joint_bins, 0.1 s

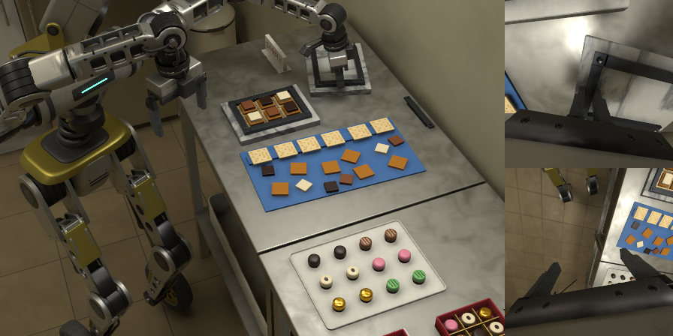R joints 136 4 -105 70 136 -97 63, 402 21 315, 0 0 -100, 0 100 0, 110. L joints 56 95 -63 82 90 -76 35, 340 625 33, 10 10 -99, -73 68 -1, 15. Torso joints 397. Base. Camera 1409 -709 1329, -53 49 -69, 71 71 -4

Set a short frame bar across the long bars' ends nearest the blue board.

128 128 128 128 128 128 128 255 128 128 128 128 128 128 128 70 128 128 128 128
